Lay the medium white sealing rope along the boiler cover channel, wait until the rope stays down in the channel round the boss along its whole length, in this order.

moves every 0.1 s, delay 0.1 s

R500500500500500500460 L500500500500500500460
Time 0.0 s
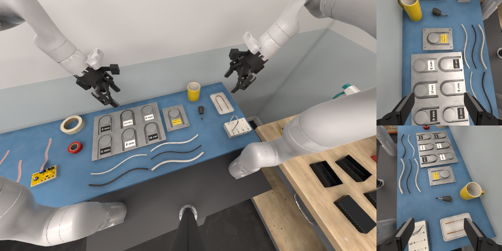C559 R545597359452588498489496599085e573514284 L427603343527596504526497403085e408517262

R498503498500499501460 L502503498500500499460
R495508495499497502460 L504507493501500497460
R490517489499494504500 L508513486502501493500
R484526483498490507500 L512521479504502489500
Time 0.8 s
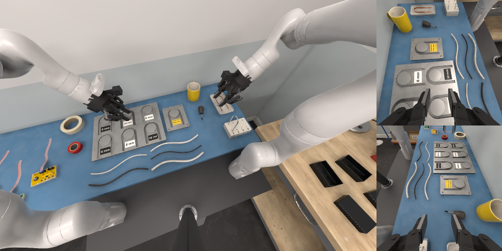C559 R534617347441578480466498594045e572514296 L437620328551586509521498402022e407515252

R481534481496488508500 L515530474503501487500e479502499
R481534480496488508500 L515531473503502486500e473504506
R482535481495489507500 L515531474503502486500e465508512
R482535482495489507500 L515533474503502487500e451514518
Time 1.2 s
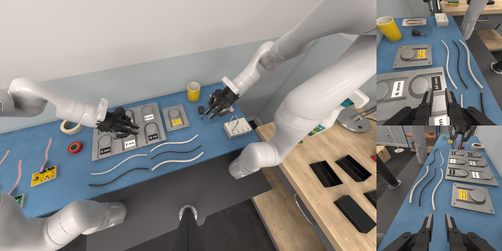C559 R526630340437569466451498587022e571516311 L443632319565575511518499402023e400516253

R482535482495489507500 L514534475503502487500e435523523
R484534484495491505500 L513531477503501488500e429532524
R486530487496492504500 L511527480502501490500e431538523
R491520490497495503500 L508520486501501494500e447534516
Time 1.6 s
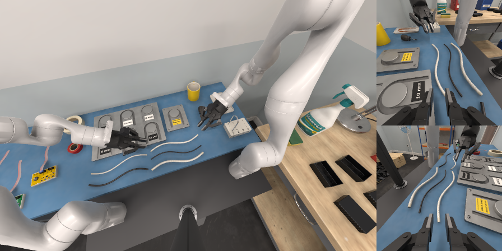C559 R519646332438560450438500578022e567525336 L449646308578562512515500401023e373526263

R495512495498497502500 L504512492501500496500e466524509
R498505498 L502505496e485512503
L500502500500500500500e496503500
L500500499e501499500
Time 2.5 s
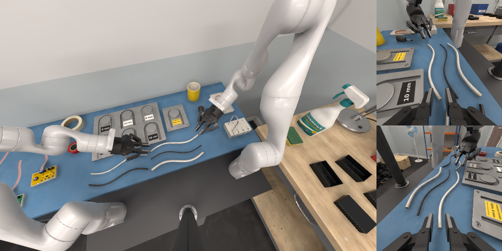C559 R516650330438557446434500575022e565531347 L451651305581558512515500401023e356538269

R496515499500498500500 L507514502
R497514499501498500500 L505514501
R499512499 L502511501
R500507499 L500506500
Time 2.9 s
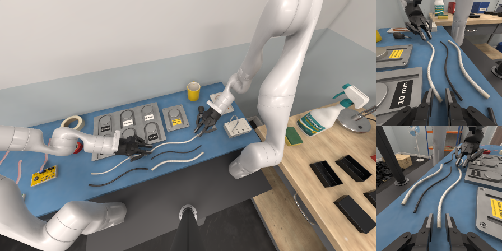C559 R515656329440557444432500573022e564535352 L453657306581557512514500401023e350545275

L500503500
hold
R500500500
R500500500500500500477
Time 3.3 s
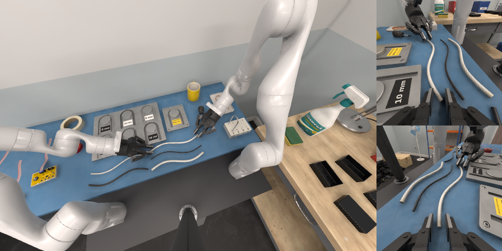C559 R515658329440558444432500573022e563536353 L453658306581557512514500401023e349548276

hold
hold
hold
hold
hold
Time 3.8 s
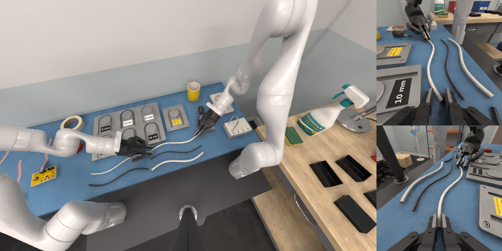C559 R515658329440557444432500573006e563536353 L453658306581557512514500401023e349548276

L500500501500500500490
L500500501500500500490
L500500500500500500477
hold
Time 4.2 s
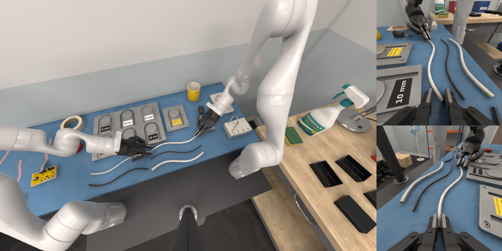C559 R515658329440557444432500573006e563536353 L453658306581557512514500401023e349548276

hold
hold
hold
hold
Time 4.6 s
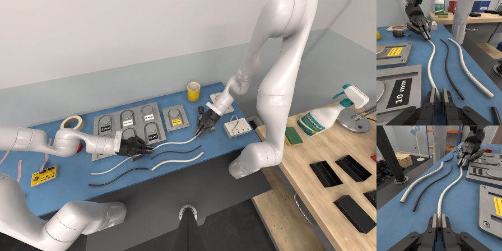C559 R515658329440557444432500573006e563536353 L453658306581557512514500401007e349548276

hold
hold
hold
hold
R500494500 L500494500
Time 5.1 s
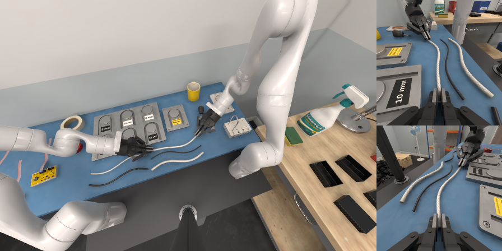C559 R515658329440557444432500573006e563536353 L453658306581557512514500401006e349548276

R500486501500501499500 L500486501500499501500
R499474502501502498500 L501474503499498503500
R497464503502504497500 L503464506499496503500
R495460507502507496500 L506460512498492504500
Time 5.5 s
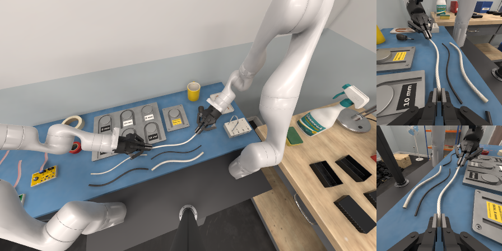C559 R514647330440560448435500576006e565527340 L454647308578561514518500402006e364532265

R493461510501510495500e500475446 L507460517497489504500
R492465513501513495500e499480449 L509465520497486503500
R489470514501516495500 L509471523496483503500e565477466
R489478515500516495500 L509478524496484503500e558485473
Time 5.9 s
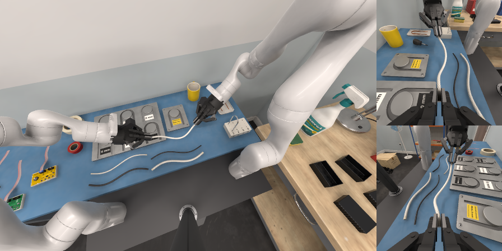C559 R511633335437566459448503585006e565519322 L457633315571566524536496407006e386519251

R491485514500515495500 L509484521497485503500e542492479
R492489513500514496500 L507488520497485502500e531495483
R493491512500513497500 L507491518497486502500e523497487
R493494512499512497500 L506493518497487502500e516499490
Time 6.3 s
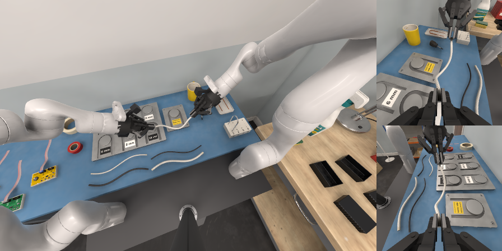C559 R507626341434571475471507596006e568515305 L460626325560571537559492419006e408514240

R493496510499512497500 L506495515497488502500
R494497509499511497500 L506496515498488501500
R495498508499510497500 L506498513498489501500
R495498509500510497500 L505499512498490501500
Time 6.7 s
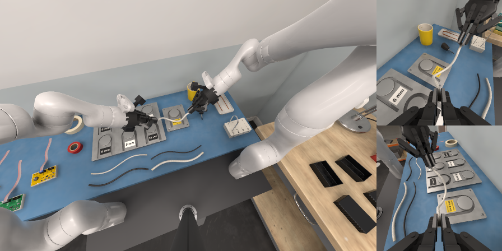C559 R504624346434574484488511599006e569514300 L463625332551574544572490432006e411514239

R495499508500509498500 L504500511498491501500
R496501507499507498500 L504500509498492500500e503500503
R497501506499507498500 L504500508498493500500e504500503
R496500506500507499500 L503500509499493501500e503500504
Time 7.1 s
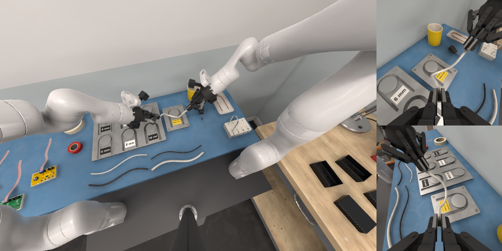C559 R502625349435576491501512599006e569514297 L465625336545576547580488442006e411514241

R496501506500507499500 L503501509498492501500
R497502506499506499500 L503502507498493500500
R497502504499506499500 L503502507499493500500
R497502504499506499500 L502502507499494500500
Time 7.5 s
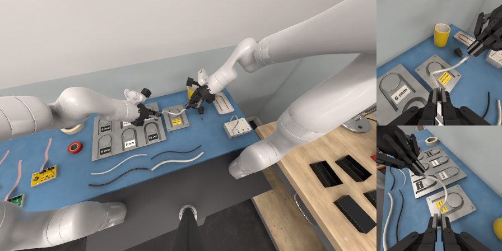C559 R501625351436577497511513598006e570514296 L466625340540577550586487451006e412514244

R497502504500506499500 L503502506499494500500
R498502505500506499500 L503503506499494500500
R498502504499506499500 L503502506499494500500
R497503505499506499500 L502503507498493500500
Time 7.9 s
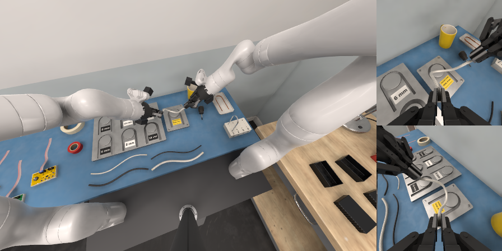C559 R500626353437578501519514597006e570514295 L467626343536578552590486458006e413514246

R497504505499506499500 L503504506499493500500e512501505
R498505504499506499500 L502505506499493500500
R498504503499506499500 L502505506499493500500
R497504504499506499500 L502505507499493500500
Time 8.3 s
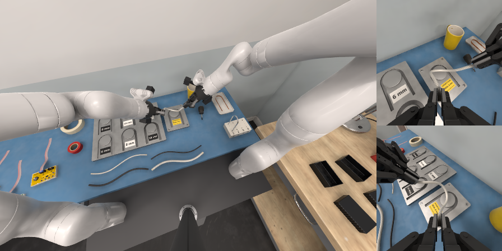C559 R498628355439579506528516595006e570514295 L469628345531579553594485468006e417514249

R497505505500507499500 L503506506499493500500
R497508505499508499500 L503508506499492500500
R497509504499508499500 L503509506498491500500
R498510504499508499500 L503509507499491500500e525503503
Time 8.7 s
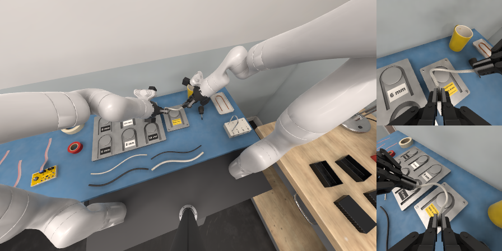C559 R497632357441580511540517590006e569514296 L470632349524580555597484482006e425515252

R498512503499508499500 L503512506499491500500e529504503
R498515502500509500500 L503516504499490499500
R498514501500508500500 L502515503500491500500
R500510500500505500500 L502511500500494500500
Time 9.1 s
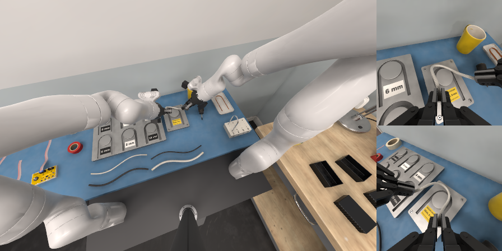C559 R496638359444581518552517584006e567514299 L471638350517581556598483496006e437517254

R501506499500503500500 L501506500500497500500
hold
R500500500
hold
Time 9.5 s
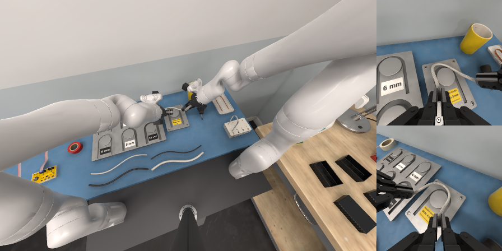C559 R496639358444581520554517582006e567514299 L472639350515581557598483498006e440518254

hold
R500502500499500499500 L501502500499499499500
R501505499497501498500 L502505499498497498500
R501510496495502497500 L504509497496496497500
R501514494493502496500 L505513495493494496500
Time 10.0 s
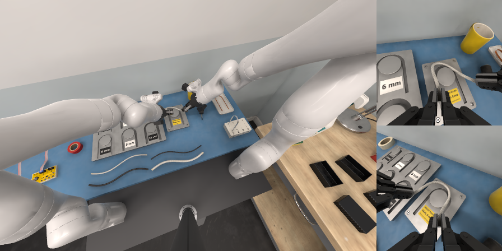C559 R496640358446582518555518582006e566514300 L472640350515582556598481501006e441518255

R500516494493503495500 L505516495492494496500
R500516493493504496500 L505516495493496496500
R499515492494505497500 L504515495494498496500
R500514493496506497500 L503514495494500496500
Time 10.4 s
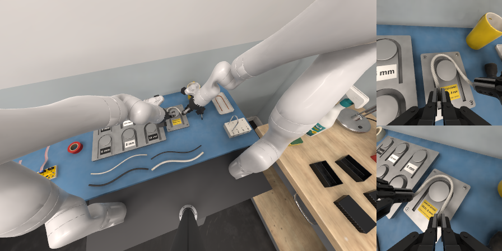C559 R496647355451587511560523577006e561515305 L474647348516586549596476511006e442520261

R499512492497506498500 L503511494495501497500
R499510493497507499500 L502510495496502498500
R498507494498507499500 L502509495497503499500
R499507494499507499500 L501507496498503499500
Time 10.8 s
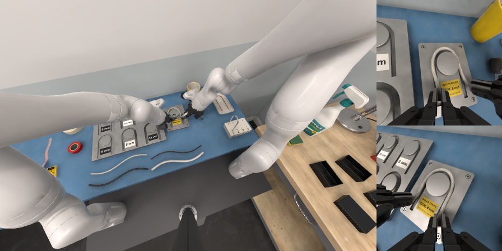C559 R496652352455589511568526569006e558516308 L476652346520589542595473512006e438521267

R499506495499507499500 L501504496498503499500
R499504497499506499500 L500504497
R499502498 L501502499499501500500
R500501498500502500500 L501502499
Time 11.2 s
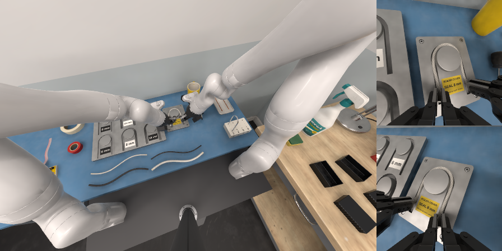C559 R495655350458590514575526561006e556516307 L476655344522590538596472509006e436522271

L500501500500501500500
hold
hold
R500500500500500500510
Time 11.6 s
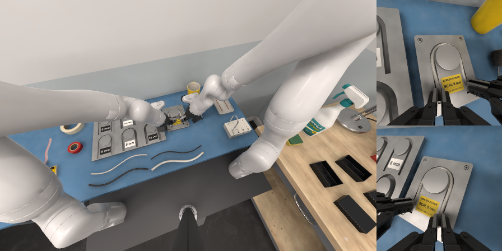C559 R495655350458590515576526560006e556516307 L476655344522590538596472508006e435522271

hold
hold
hold
hold
hold
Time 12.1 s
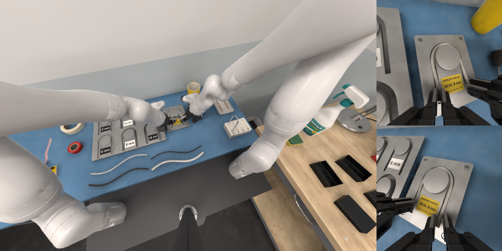C559 R495655350458590515576526560016e556516307 L476655344522590538596472508006e435522271

L500500500500500500510
L500500500500500500508
hold
hold
R500501500
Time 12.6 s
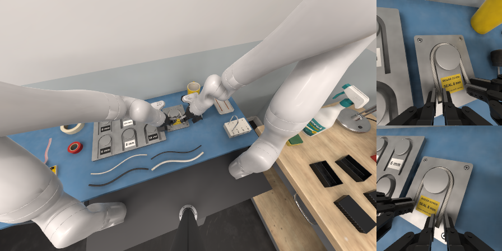C559 R495655350458590515576526560016e556516307 L476655344523590538596472508014e435521271

hold
R500500500 L499500500
R500496500 L499496500
R500492500 L499492500
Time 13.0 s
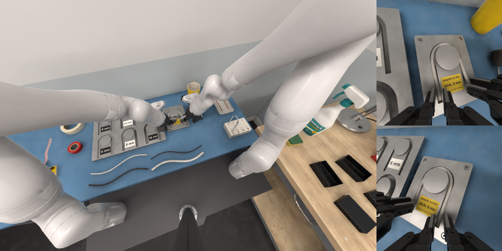C559 R495654349458590514576526560016e556516306 L476655344522590538596473509014e435521270

R499490500501501499500 L500489500501501500500
R499491500502503497500 L497489500501501500500
R499491500502503497484e499498482 L496489499501501500500
R500493500502503497500e497499484 L496492499502501500500
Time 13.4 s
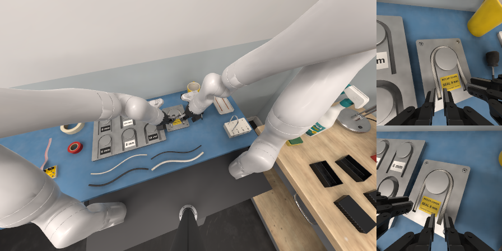C559 R495650349461590518578522558016e558515299 L475650344523589539596472507014e432519266

R500498499502503496500 L496496499502502500500
R499500500503503496500 L495498499502502500500
R498500501503503496500 L495497499502502500500
R499500500503503496500 L496497498502502500500
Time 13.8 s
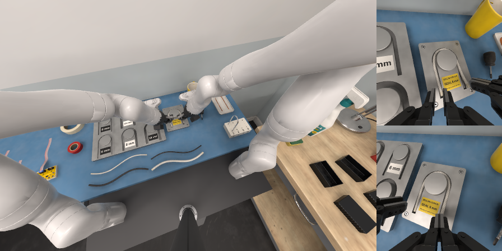C559 R495649349467592523582516555000e556515295 L473648343524588541596472503014e429518265

R499500500503504496500 L494498499502501500500
R499501500503504495500 L494498498502502500500
R499502501503505494500e480504483 L493498498503503500500
R499503500503505494500e476505480 L493498498503503500500
